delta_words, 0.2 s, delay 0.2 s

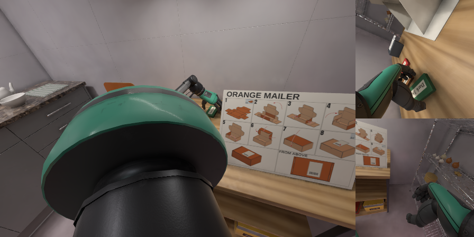R 430 357 -229, -14 93 33, 80 -9 59, 45, tips 15 17 124, 21 77 126, 4 77 125, -12 77 122, -27 80 109. L 144 482 678, 17 94 30, -86 -1 50, 78, tips 15 -1 125, 22 -93 126, 4 -94 125, -13 -94 122, -27 -93 108. Base. Head 76 36. Camera 1298, -8 61 79, 99 13 0

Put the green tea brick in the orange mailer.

R right 0 close 1t500500500m500500500l500500500 L left 1 down 20 away 2 tipaway 0 close 1t500500500i500500500m500500500r500500500l499497499 B500500500
